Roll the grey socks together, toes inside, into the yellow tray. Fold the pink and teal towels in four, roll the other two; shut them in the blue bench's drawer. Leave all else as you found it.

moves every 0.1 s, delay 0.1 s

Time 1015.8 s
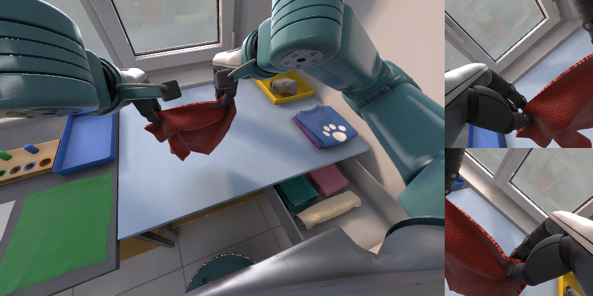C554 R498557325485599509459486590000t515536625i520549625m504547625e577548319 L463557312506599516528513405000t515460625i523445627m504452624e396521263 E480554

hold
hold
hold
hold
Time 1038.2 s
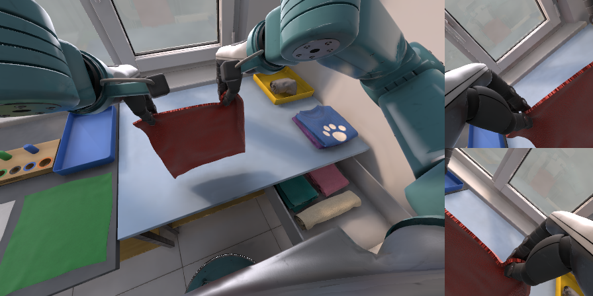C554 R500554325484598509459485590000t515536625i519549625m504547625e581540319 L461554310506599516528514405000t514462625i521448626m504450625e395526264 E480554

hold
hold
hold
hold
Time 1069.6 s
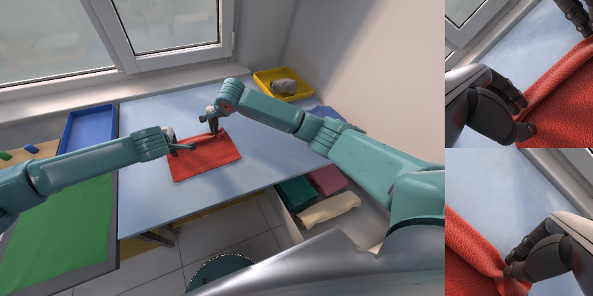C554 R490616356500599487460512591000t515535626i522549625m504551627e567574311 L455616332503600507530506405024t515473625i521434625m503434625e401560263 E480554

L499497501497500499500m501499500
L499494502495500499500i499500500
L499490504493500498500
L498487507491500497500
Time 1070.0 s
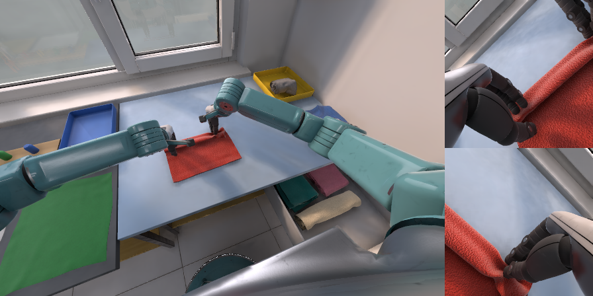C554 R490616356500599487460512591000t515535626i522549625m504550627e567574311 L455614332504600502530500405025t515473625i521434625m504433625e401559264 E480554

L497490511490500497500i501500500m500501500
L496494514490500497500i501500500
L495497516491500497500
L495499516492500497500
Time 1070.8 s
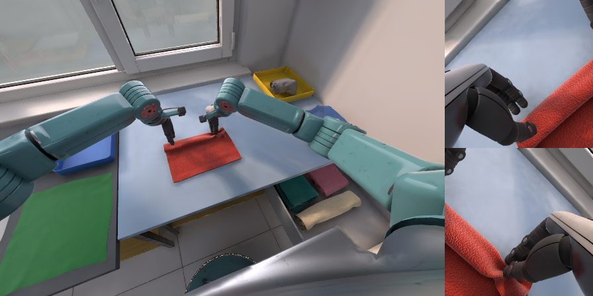C554 R490616356500599487460512591000t515535626i522549625m504550627e567574311 L452612342512597479529476407024t515473625i521434625m504434625e409553270 E480554

L500513499509500503500
L500509498507500502500
L501505499504500501500
hold
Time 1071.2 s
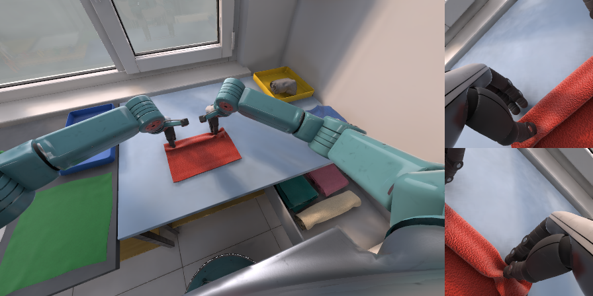C554 R490616356500599487460512591000t515535626i522549625m504550627e567574311 L452616342508599489530487405024t515473625i521434625m504434625e407556269 E480554

hold
L500502499t500497500i500503500m500503500
L500502498t500494500i500505500m500505500
L500502498i500505500m500505500
L500502499t500494500i500505500m500505500
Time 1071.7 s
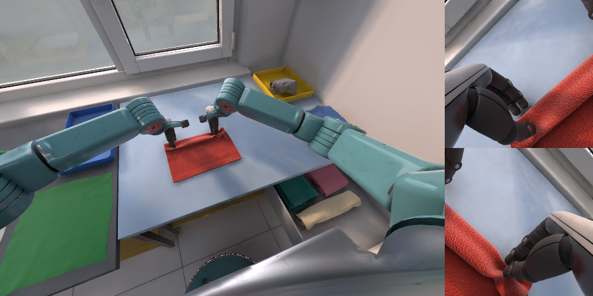C554 R490616356500599487460512591000t515535626i522549625m504550627e567574311 L452617342509599490530487405020t515471625i521436625m504436625e407557268 E480554

L500502499t500494500i500505500m500505500
L500502498t500494500i500505500m500505500
L500502498t501493499i500506500m500505500
Lt501492499i500506500m500505500
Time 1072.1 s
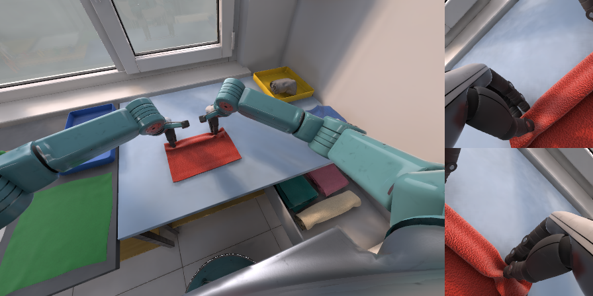C554 R490616356500599487460512591000t515535626i522549625m504550627e567574311 L452616341509599490530487405009t514467625i521442626m504442625e406557268 E480554

L500502498t500492499i500507499m500506499
Lt500498499i500508498m500506499
L500503498m500506499
L501503498i499502500m500506500
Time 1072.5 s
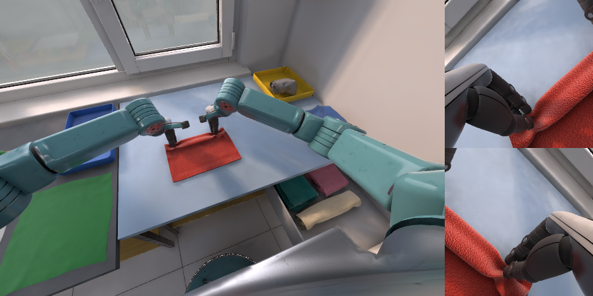C554 R490616356500599487460512591000t515535626i522549625m504550627e567574311 L452616340509599490530488405002t515464626i522447626m504447626e406557268 E480554

Lt500493498i499502499m500501499
Lt501486497i499506498m500502498
Lt502481495i499510496m500504497
Lt502481494i499511496m500505497
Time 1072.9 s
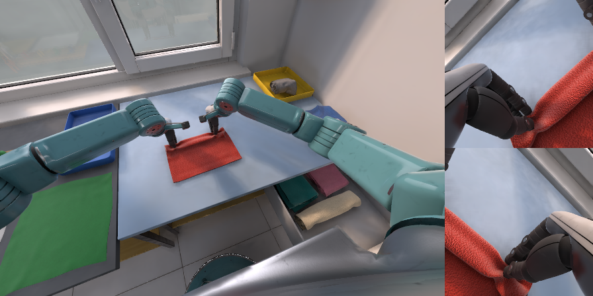C554 R490616356500599487460512591000t515535626i522549625m504550627e567574311 L453616340508599490530488405002t515465625i521448626m504449626e406557268 E480554

Lt502481493
Lm501506497
hold
R501502499502500501500 L499502499502500501500
R501500499506500503500 L500500498506500502500
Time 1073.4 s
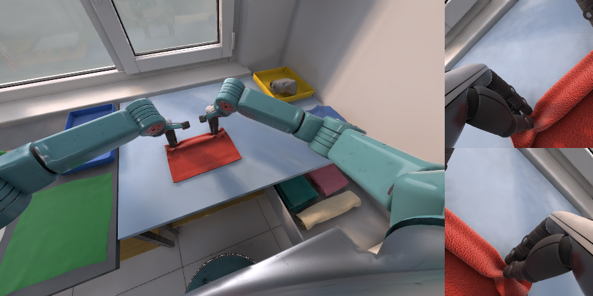C554 R490616356500599488460511591000t515535626i522549625m504550627e567574311 L453616340508599490530488405000t515464625i522449626m504449625e406557268 E480554

R501497497510500505500 L500497497510500504500
R502494495514500506500 L501495495514500505500e491501494
R502493495516500507500 L501493494517500505500
R503492494517500507500 L502492493517500505500
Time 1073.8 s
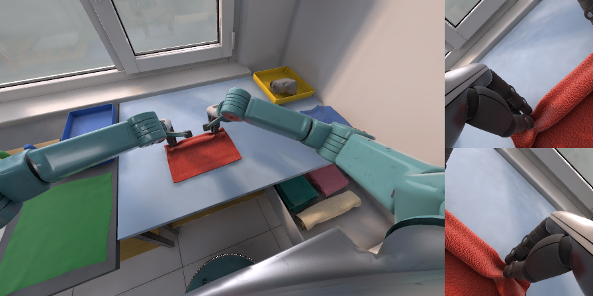C554 R491614355493600504460494592000t515536626i522549625m504550627e572576308 L453614339503600507530506405000t515463625i522448626m505450625e403557266 E480554

R503493492517500507500 L503494492517500505500i498511495
R504495490516500507500 L504496490517500506500
R504497489516500507500 L504497489517499506500t502482494
R504498488516500507500e517510482 L504498489517500505500e500511494
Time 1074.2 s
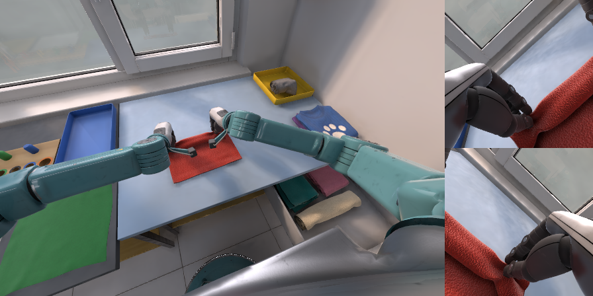C554 R492611353483595527462468587000t515536626i523550625m504550627e580581302 L454611336495595531528532409000t515462625i522447626m505450625e401561262 E480554

R505500487517500507500e516511480 L505500487517500505500e501511495
R506501486517500507500e515513478 L505501485517500506500
R506503484516500507500e513514476 L506502484516500505500
R506504483515500507500 L506503484515500505500
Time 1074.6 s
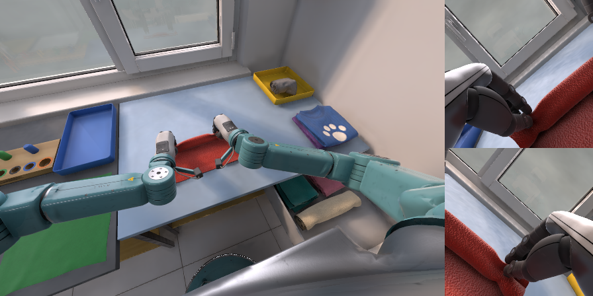C554 R494610348474583549467445576000t515537626i523550626m504550627e587586294 L456611331488583554525555420000t515461625i522447626m505449626e401566259 E480554

R506505483513500506500 L507505483513500504500
R506507483510500504500 L507508483511500504500
R505509486506500503500 L505509487507500502500
R503509491503500501500 L503509492503500501500
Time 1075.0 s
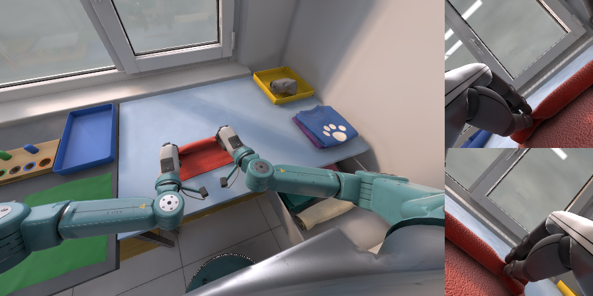C554 R496611342468572561471431566000t515537626i523550626m504550627e591591284 L458612325484573567522569431000t515461625i522447626m505449626e403573257 E480554

R502507497 L501506496
R500504499500500500500
R500501500 L500501500
hold
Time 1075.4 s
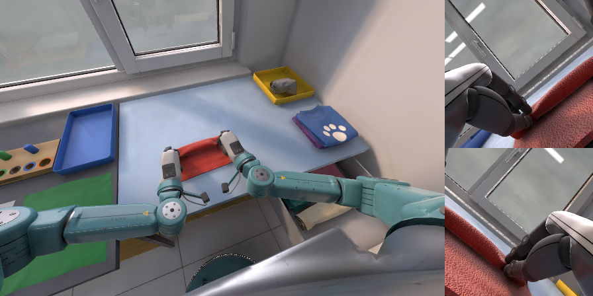C554 R497614339467570563472429565000t515537626i523550626m504550627e592592281 L459614323483571569521571432000t515461625i522447626m505449626e404575256 E480554

hold
R500499501494500497500t501521493m501493496 L500499501494500498500t502485495m500505498
R500498502488500495500t501512496i498500500m500500498 L499497501487500496500t501493497i499504498m500499499e494489504
R499497501485500494500t500498498i499509500m500510498 L499497501484500495500t501504499i499491500m500490499
R500498500484500493500t500491498i499510499m500515498 L500498500484500495500t501511500i499487500m500485500
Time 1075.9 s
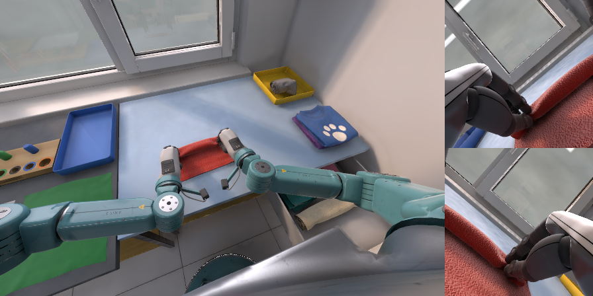C554 R497614340470578555469438572000t515537626i522552626m504551626e592590283 L459614323486579560524561425000t515461624i522446626m504447625e403573256 E480554

R500498500484500493500t500488499i499515500m500516500 L500498500484500495500t501513500i500486499m500486500
R500499500485500493500i500512499m500509500e493489519 L500499500484500495500t500509500i500493499m500493500
R499499499485500493500t500496500i500506500 L500500500484500495500t500503500
R500500500484500493500 L500500500484500495500e497488505
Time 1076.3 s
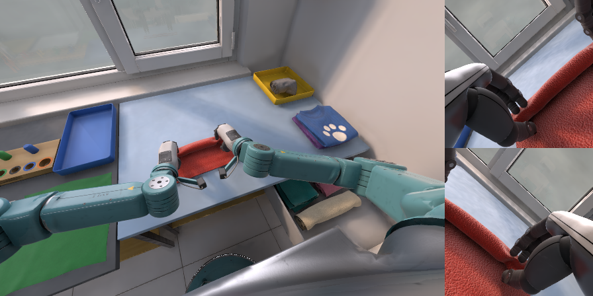C554 R497614339478590538464456583024t515528624i521566626m504567625e589587291 L459614322492590542527543414024t515473624i521433625m504433625e401569257 E480554

R500501500484500494500i500499500 L500501500484500495500i500501500
R500502501485500494500 L500501501484500495500
R499501501485500493500t500501500 L500501501484500495500
R499501501485500493500m500499500 L500501501485500495500
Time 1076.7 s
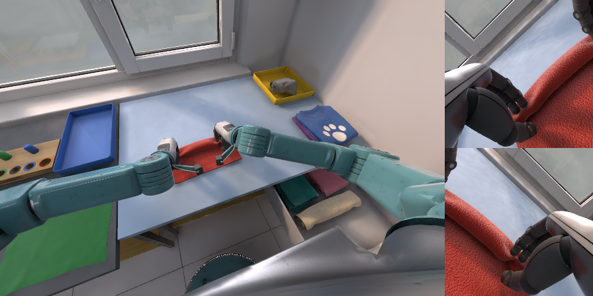C554 R497615338488598514461482590025t515527624i521567625m504567625e585583297 L459615322499598517530517406025t515473624i521434625m504433625e400565259 E480554

R499501500490500496500 L500501501491500497500
hold
Li500500501m499501501
hold
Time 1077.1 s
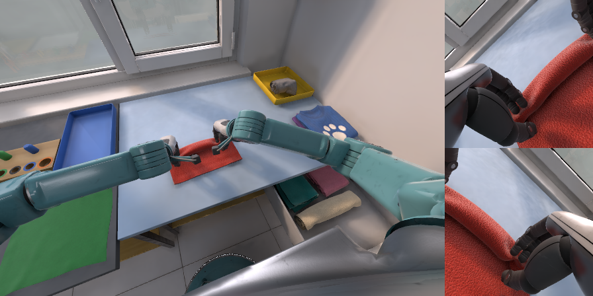C554 R497614338493600503460494592024t515528624i521566625m504566625e582582301 L459615322503600507530506405025t515473624i521433625m504433625e400563261 E480554

Rm501499501
R500499500499500499500
R499496501497500499500
R498492502495500498500
R498489503493500497500i500500501 Li500500499
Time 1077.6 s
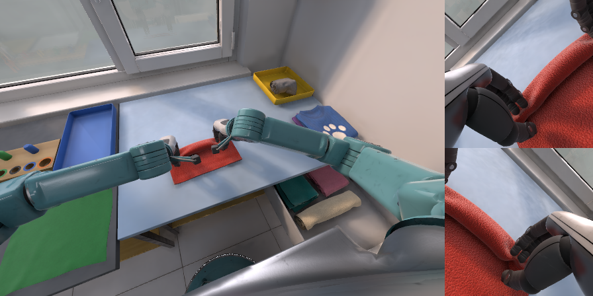C554 R497614338494600501460496592023t515528624i521566625m505566626e581581301 L459615322503600507530506405024t515473624i521434626m504434626e400563261 E480554

R497488506491500496500m500501500 Lm501500499
R495491512491500496500
R494494515491500496500i500500499
R494496515491500496500
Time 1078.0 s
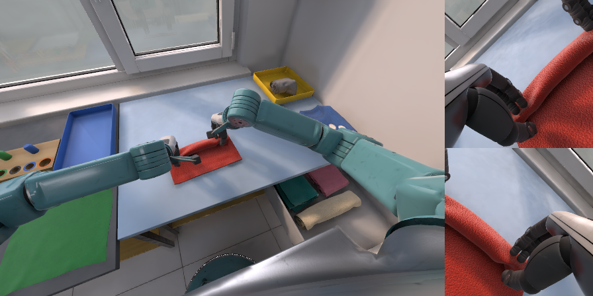C554 R496610340499599489461509591024t515527624i521567626m505566626e575578306 L459615322503600507530506405024t515473624i521434625m504434625e400563260 E480554

R495499515492500497500
R495503514494500497500
R496506512496500498500 Lm500500501
R496506509497500499500
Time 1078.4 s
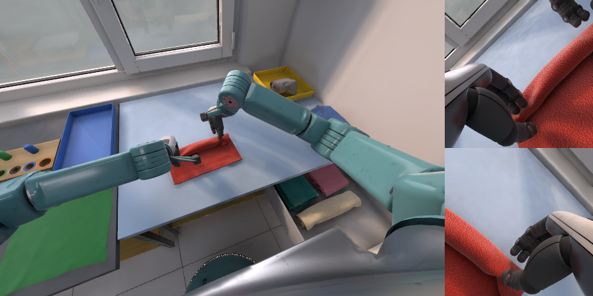C554 R494609346504597478461522590024t515527624i521566625m505566626e568575310 L459615322503600507530506405024t515473624i521434625m504434625e400563260 E480554

R497504506498500499500 L500500500i500501501
hold
hold
hold
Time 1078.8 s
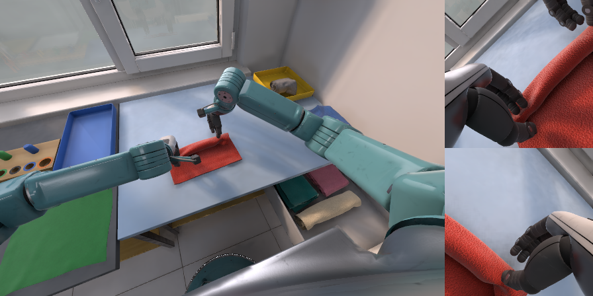C554 R493611348506596474462526589024t515527624i521567625m505566626e565574311 L459615322503600507530506405024t515473624i521434626m504434625e400563260 E480554

R501502500501500501500
R501504499502500501500 Lm499500500
R501506499503500501500 Li500500499
R500508499504500502500
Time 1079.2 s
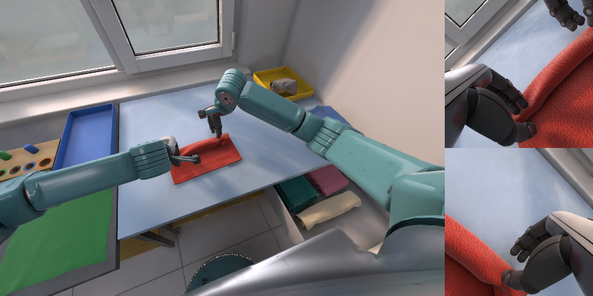C554 R493611348505597476461524589024t515527624i521567625m505566626e566575310 L459615322503600507530506405024t515473624i521434626m504434625e400563260 E480554

R500509499504500502500e508503496
R500509498504500502500 Li500499500
R501508498503500501500
R501506499503500501500
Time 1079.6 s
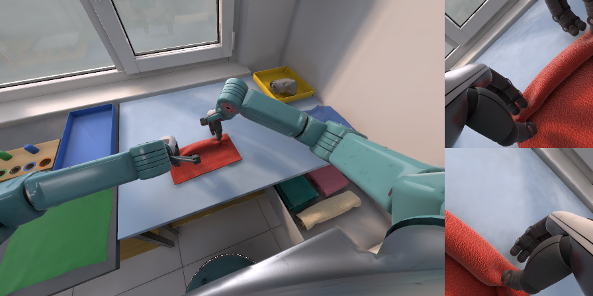C554 R493615348502598481461518590024t515527624i521567625m505567626e569577309 L459615322503600507530506405024t515473624i521434625m504434625e400563260 E480554

R500503500 Lm501500500
hold
hold
Rt500504500i500496500m499494499 Lm500499500
R501502499
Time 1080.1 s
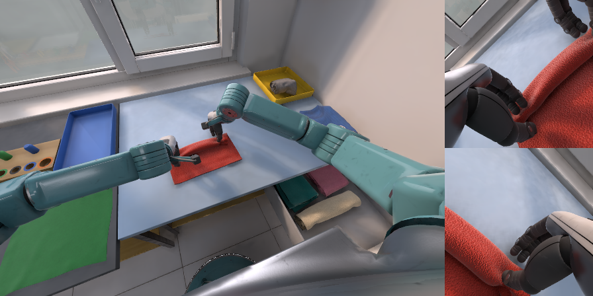C554 R493616348501599484461515591024t515528624i521567625m505567626e570578308 L459615322503600507530506405024t515473624i521434625m504434625e400563261 E480554

R501502498m500494499
R501502498t500504500i500496500m500495500
R501502498t500504500
Rt500504500i500496500m500496500
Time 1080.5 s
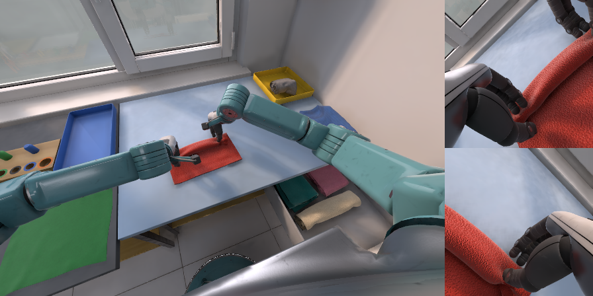C554 R493616347501599484461515591015t515531624i521562625m504559625e570578308 L459615322503600507530506405025t515473624i521433625m504433625e400563261 E480554

R501503498t500505500i500496500m500495500 Li501500500
R501503498t500505500i500496500m500495500
R501502498t500504500i500495500m500494500
R501503498t501501500i500494500m500492499
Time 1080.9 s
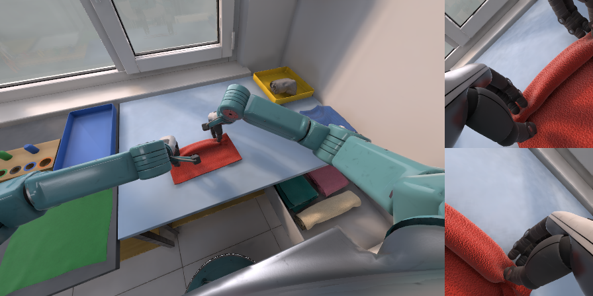C554 R493616347501599484460515591010t515533625i521559625m504557626e570578308 L459615322503600507530506405024t515473624i522433625m504433625e400563261 E480554

R501503497i500493499m500491498
Ri500492499m501495498 Li499501501m500500501
Ri500492499
R501503499i499492498
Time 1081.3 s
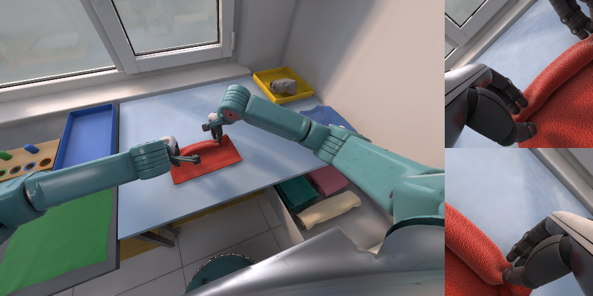C554 R493616346501599484461515591009t515530626i522554626m503554628e571578307 L459615322503600507530506405024t515473624i522434625m504433625e400563261 E480554

Rt501511497i499494497m500493497
Rt501517496i499493497m500492497
Rt502521494i499492496m500492497
Ri499492497 Li500500499
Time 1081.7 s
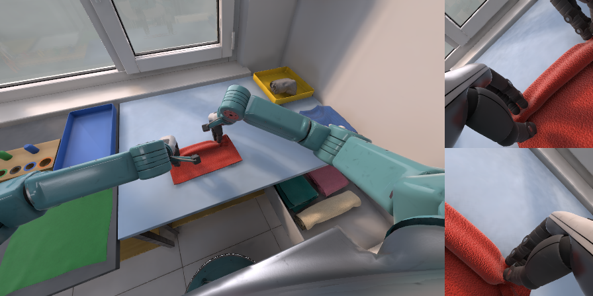C554 R493616346501599484460515591001t514532625i521548625m504550626e571578307 L459615322503600507530506405024t515473624i521434626m504434626e400563261 E480554

Rt503520494m501493497 L500501500499500500500i500499499m499500499
Rt502518494i499496498m501493497 L500498501497500499500
L499494502495500498500
L499490503493500498500
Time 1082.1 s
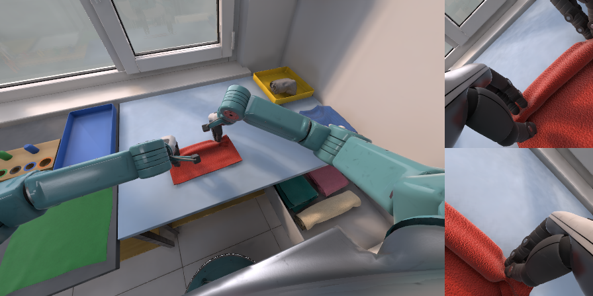C554 R493616346501599484460515591000t515536625i521543623m504549626e571578307 L459615322503600505530504405024t515473624i521434625m504434625e400563261 E480554

Ri499495498 L498487506492500498500e500486507
L497489510491500497500m501500500
L496493514490500497500
L495496515491500497500
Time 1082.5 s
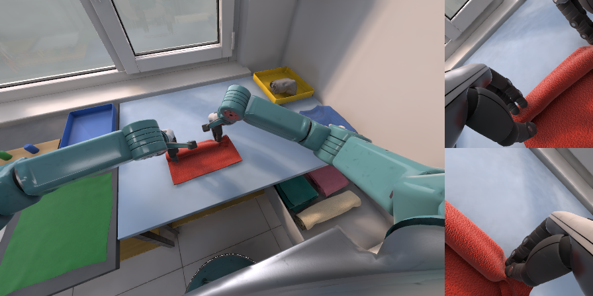C554 R493616346501599484460515591000t514537625i520544623m504549626e571578307 L459610323506600496530494405024t515473624i521433625m503434625e400558263 E480554

L494498515492500497500
L495502515493500497500
L495506514494500498500
L496506511496500499500
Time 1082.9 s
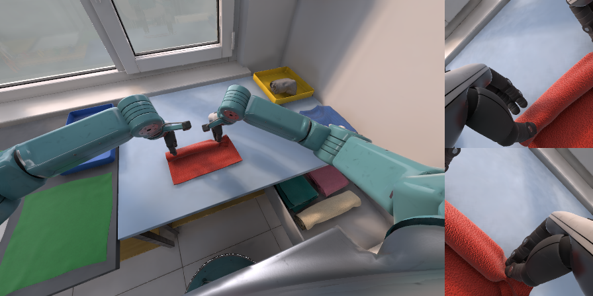C554 R494616346501599484461515591000t514537625i520544624m504549626e571578307 L457609329511598481529479407024t515473624i521433625m504434625e403556266 E480554

L498505507497500499500
hold
L499501501
hold
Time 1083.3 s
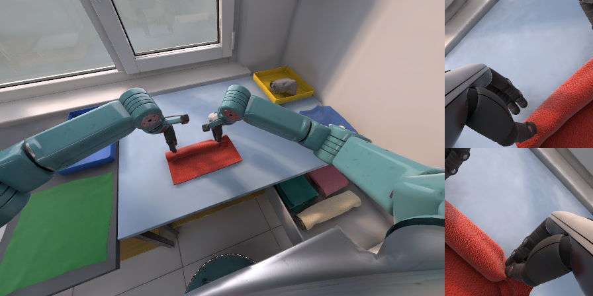C554 R493616346501599484460515591000t514537625i520544624m504549626e571578307 L456611332513596476529474408024t515473624i521433625m504434625e406557268 E480554

hold
hold
L500502500501500501500
L501504499502500501500
L501507498502500501500
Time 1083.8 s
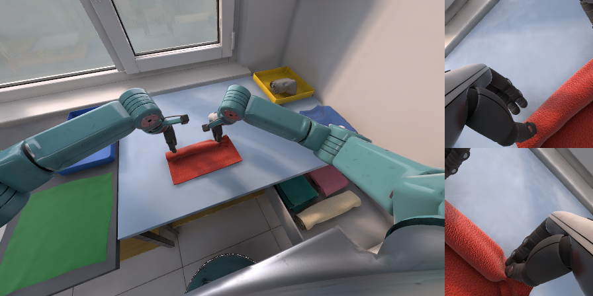C554 R493616346501599484460515591000t514537625i520544624m504549626e571578307 L455611332512596477529474408024t515473624i521433625m504434625e406557267 E480554

L501508498503500501500
L501509498504500501500
L501508498504500501500
L500507499503500501500
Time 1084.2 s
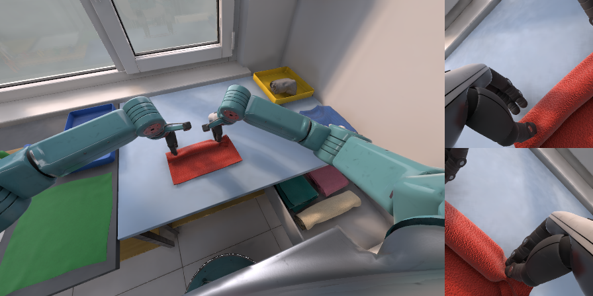C554 R493616346501599484460515591000t514537625i520544624m504549626e571578307 L456614331511598482529479407024t515473624i521433625m504434625e405559266 E480554

L500506499
L500504500501500500500
Lt499500500
hold
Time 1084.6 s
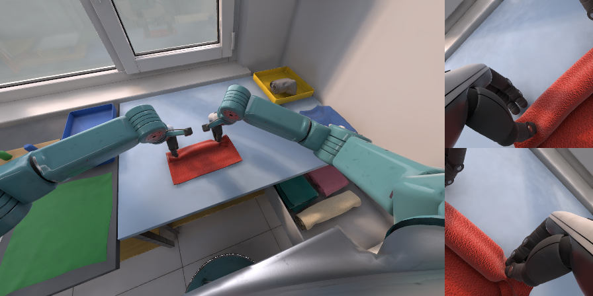C554 R493616346501599484460515591000t514537625i520544624m504549626e571578307 L456616331510598485530482406024t516472624i521433625m504434625e404560265 E480554

hold
Lt500496500i500504500m500504500
L500502499
Li500504500m500504500
Lt500496500i500504500m500504500
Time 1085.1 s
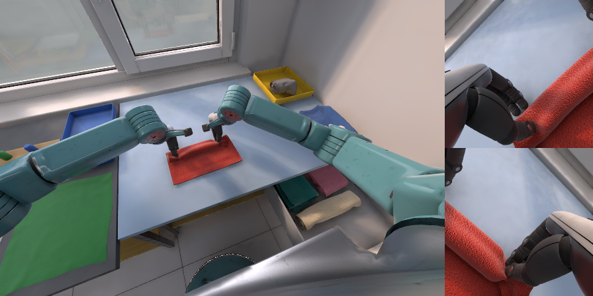C554 R493616346501599484460515591000t514537625i520544624m504549626e571578307 L456616331510598485530482406019t515470624i521437625m504437625e404560265 E480554

Lt500496500i500504500m500504500
Lt500495500i500505500m500504500
Lt500494500i500505500m500504500
Lt500499500i500505500m500504500
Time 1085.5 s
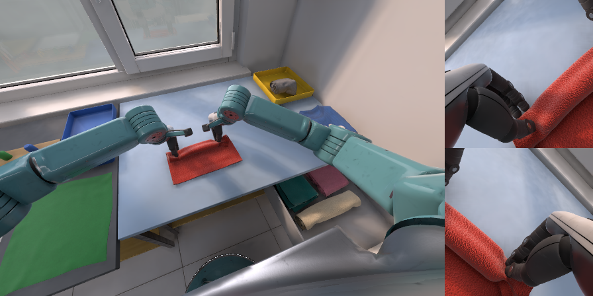C554 R493616346501599484460515591000t514537625i520544624m504549626e571578307 L456616331510598485530482406013t515469625i521441626m504441625e404560265 E480554

Li500506500m500505500
Li500507500m500505500
Li500507499m500505500
Li500509498m500506500
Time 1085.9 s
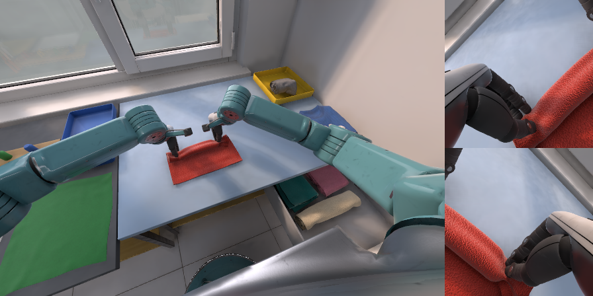C554 R493616346501599484460515591000t514537625i520544624m504549626e571578307 L456616331510598485530482406010t516470625i521445627m504446626e404560265 E480554

Lm500506499
Lt499494499i499503499m500502499
Lt500487497i499506498m500503498
Lt500482495i499509496m500504497
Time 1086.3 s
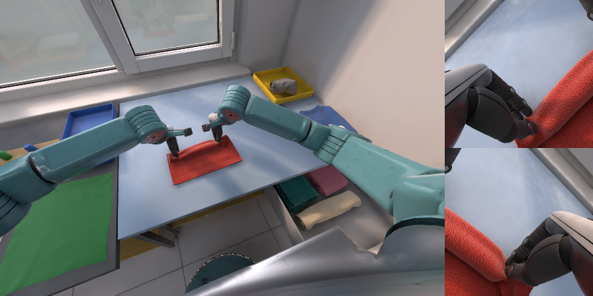C554 R493616346501599484460515591000t514537625i520544624m504549626e571578307 L456616331510598485530483406007t516471626i521450626m504449626e404560265 E480554

Lt501480494i499511496m500506497
hold
L500502500
L500502499t500482495i498510496m501505498
